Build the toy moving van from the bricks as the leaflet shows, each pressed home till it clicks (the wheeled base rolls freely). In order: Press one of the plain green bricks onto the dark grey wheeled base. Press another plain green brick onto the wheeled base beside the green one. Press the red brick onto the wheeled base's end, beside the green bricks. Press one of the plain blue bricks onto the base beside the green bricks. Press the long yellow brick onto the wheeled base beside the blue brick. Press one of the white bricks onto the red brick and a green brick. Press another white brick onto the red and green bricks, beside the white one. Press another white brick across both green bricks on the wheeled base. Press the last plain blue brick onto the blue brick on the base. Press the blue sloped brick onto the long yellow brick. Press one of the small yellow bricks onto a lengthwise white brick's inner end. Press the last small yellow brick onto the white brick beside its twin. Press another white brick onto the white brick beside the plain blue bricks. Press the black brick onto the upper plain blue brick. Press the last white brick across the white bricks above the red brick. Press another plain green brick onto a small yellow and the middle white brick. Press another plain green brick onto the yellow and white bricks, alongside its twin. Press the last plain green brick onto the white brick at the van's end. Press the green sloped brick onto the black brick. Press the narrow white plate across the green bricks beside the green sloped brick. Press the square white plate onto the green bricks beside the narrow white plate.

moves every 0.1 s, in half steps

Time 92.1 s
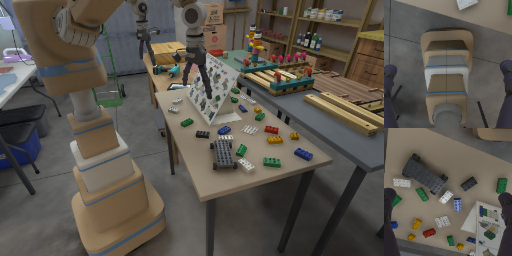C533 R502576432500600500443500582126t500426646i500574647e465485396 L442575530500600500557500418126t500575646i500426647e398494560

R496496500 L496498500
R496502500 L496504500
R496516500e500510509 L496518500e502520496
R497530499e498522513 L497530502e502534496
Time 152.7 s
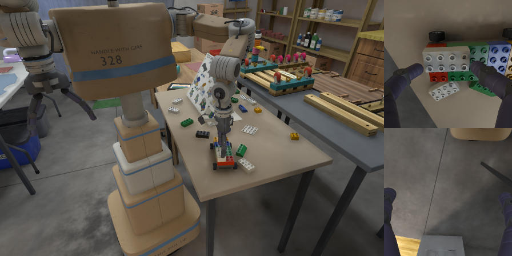C533 R410575377500600500587500549126t500426646i500574647e358487381 L525628412501600499499501600054t500534646i500463647e543537457

L516472500500492500500t500488500i500512500
L522478499500490500500t500488500i500513500
L529484498501488502500t500488500i500512500
L531492498501486502500t500495500i500512500
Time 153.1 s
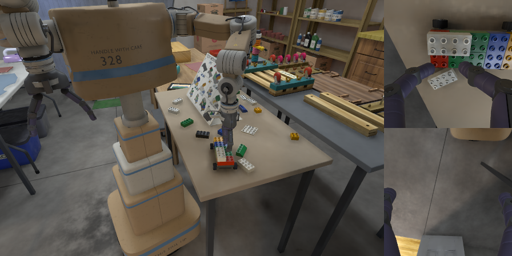C533 R410575377500600500587500549126t500426646i500574647e358487381 L529625412500600500493501600029t500521646i500476647e545534458

L531496498500484500500t500495500i500506500
L531498498500482500500i500505500
L531498498500482500500t500489497i500514495
L531498498499480498500t500499500i500502500
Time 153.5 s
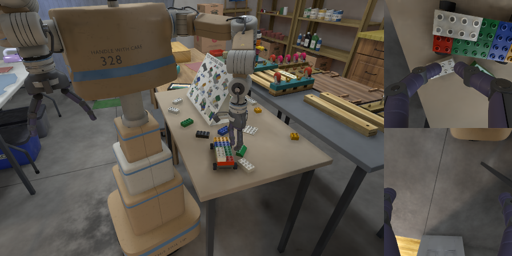C533 R410575377500600500587500549126t500426646i500574647e358487381 L537624411500600500478500598009t500513645i500488645e546534459

L531500498499480498500
L531502498500480500500
L530506497500480500500
L527510499500482500500
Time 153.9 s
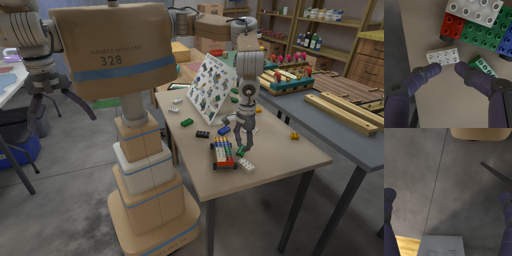C533 R410575377500600500587500549126t500426646i500574647e358487381 L544626409500600500463500593015t500516646i500484647e546535459

L523516501500484500500
L521522500500484500500
L513526499499486498500
L510528501499488498500
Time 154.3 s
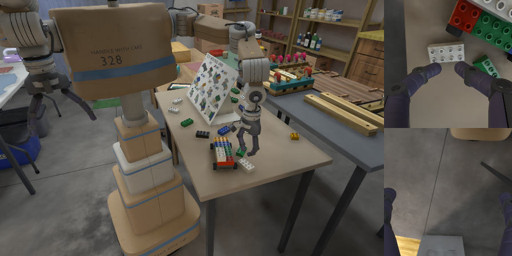C533 R410575377500600500587500549126t500426646i500574647e358487381 L548631409500600500453500588016t500516646i500484647e544539458

L505530502499490498500
L502532503500492500500
L500532504
L499530503
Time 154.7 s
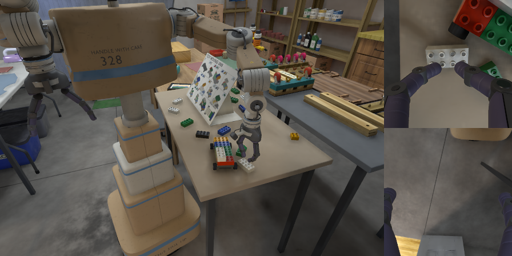C533 R410575377500600500587500549126t500426646i500574647e358487381 L549638409500600501449499586016t500516646i500484647e542544457

L498518501
hold
hold
hold
L500506504
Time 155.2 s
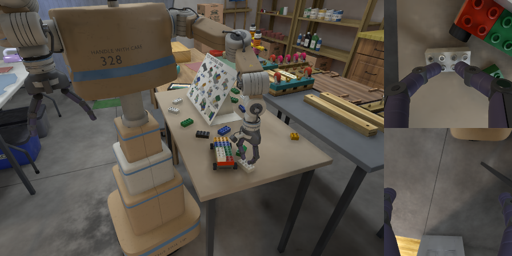C533 R410575377500600500587500549126t500426646i500574647e358487381 L549641409500600500449500586016t500516646i500484647e541546456

L500516504t500495500i500505500
L499514503
L499506503t500495500i500506500
Lt500494500i500505500
